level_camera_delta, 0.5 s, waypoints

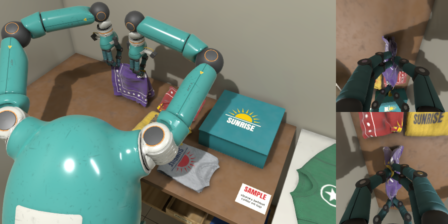R -112 717 1030, 1 99 15, -47 14 -87, 0, tips 0 -10 145, 12 7 146, -12 4 147. L -218 719 1090, 14 99 8, 48 -13 87, 1, tips 0 12 146, 12 -8 147, -12 -4 147. Base. Camera 897, 0 68 74, 100 0 0

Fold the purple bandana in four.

R489516479t500513494i500493497m500488494 L488516479500500500499t500486494i500511495m500510495
